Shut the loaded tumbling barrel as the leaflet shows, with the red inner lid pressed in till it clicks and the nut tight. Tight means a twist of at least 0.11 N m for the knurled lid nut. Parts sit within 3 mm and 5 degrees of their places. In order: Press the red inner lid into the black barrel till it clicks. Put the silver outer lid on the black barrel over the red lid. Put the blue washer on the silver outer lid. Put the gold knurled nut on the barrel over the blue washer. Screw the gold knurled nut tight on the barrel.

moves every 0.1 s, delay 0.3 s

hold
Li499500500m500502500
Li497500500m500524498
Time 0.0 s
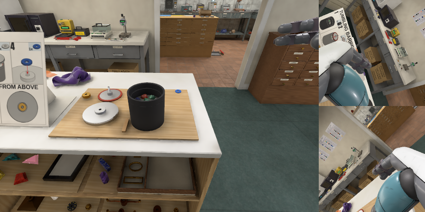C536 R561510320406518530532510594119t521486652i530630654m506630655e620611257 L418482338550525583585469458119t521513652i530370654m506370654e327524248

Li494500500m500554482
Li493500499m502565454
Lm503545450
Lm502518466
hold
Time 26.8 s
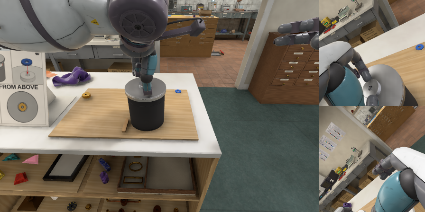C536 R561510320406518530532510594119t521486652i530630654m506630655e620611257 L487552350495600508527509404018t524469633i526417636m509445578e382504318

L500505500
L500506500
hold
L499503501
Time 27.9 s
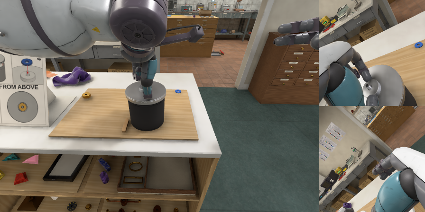C536 R561510320406518530532510594119t521486652i530630654m506630655e620611257 L487555350495600508527509404018t524469633i526417636m509445578e381505319

L500500500t500502500
Lt500506500i499495499m500500501
Lt500507500i499493499m500501507
Lt500506500i499495499m500502509
Lm500501509
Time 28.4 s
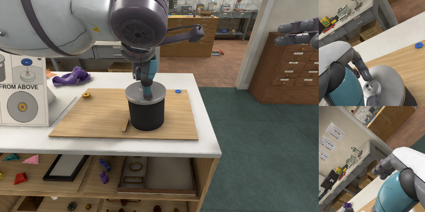C536 R561510320406518530532510594119t521486652i530630654m506630655e620611257 L487555350495600508527509404022t524472633i526415636m509445578e382505319

Lt500502501m500500507
L500496500m500499505
L500489500t500500501m500499503
L500481501t500494500i500504500
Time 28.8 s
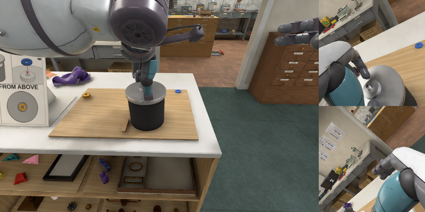C536 R561510320406518530532510594119t521486652i530630654m506630655e620611257 L487555350495600508527509404030t524478633i525409635m509446589e382505318

L501476501501500500500t500493500i500505500
L507479509505499498500
L514488520510497495500i500502500e509495504
L520497529514496492500t500498500e511500507
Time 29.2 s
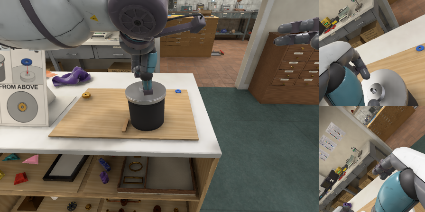C536 R561510320406518530532510594119t521486652i530630654m506630655e620611257 L487550350495600508527509404027t524475634i525411635m509445592e382503318

L522501533516496491500t500499499i500502499
L522505532517496491500i500501500
L522508531517496491500
L523516532510496494500t500497499i500503499m500500499
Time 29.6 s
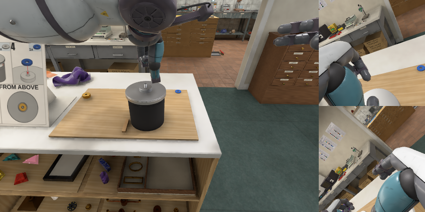C536 R561511320406518530532510594119t521486652i530630654m506630655e620611257 L493545359502597522532521407021t524471634i525414635m509445593e385501319

L524522536498496498500t500499500i500499500m500500501
L525530538489496502500t500499501m500500501
L524536537485496504500t500500501
L523540534484497504500e538513517
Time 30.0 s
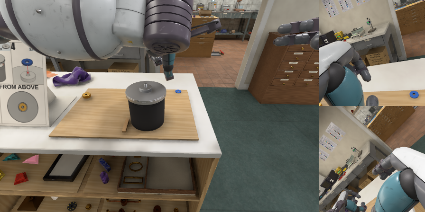C536 R561510320406518530532510594119t521486652i530630654m506630655e620611257 L502549373509592538539532414018t524469632i526416634m509445592e392505325

L522540533484497504500e537512515
L520535530486497503500
L516531525488497503500
L510521516493498502500
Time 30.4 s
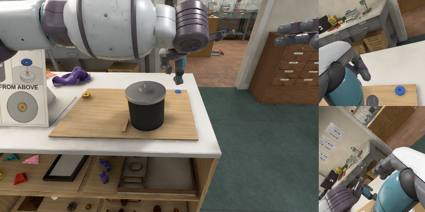C536 R561511321406518530532510594119t521486652i530630654m506630655e620611257 L512564386502598518543515411019t524469633i525414635m509445593e406511332

L504510507
L501501501500500499500
hold
hold
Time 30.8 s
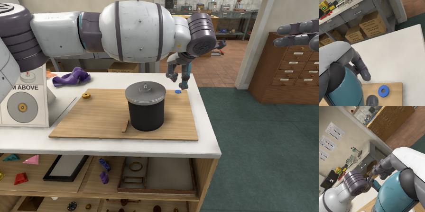C536 R561511321406518530532510594119t521486652i530630654m506630655e620612256 L517575394498600503546504411019t524469633i525414635m509445593e419515336

L500515506
L500528510
L499532509
L500522505
